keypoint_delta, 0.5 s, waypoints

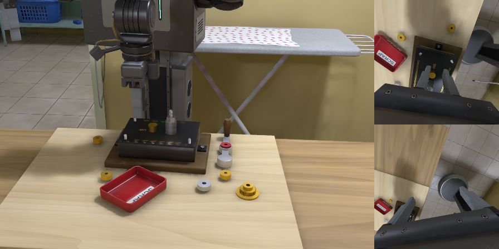R -417 253 1002, 0 100 -1, -48 1 87, 110. L -104 395 863, 0 100 0, 10 0 100, 30. Base. Camera 1390, 0 45 89, 100 -1 0

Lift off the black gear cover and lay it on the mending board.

R500500500 L528509490503500501502500502 B500500500
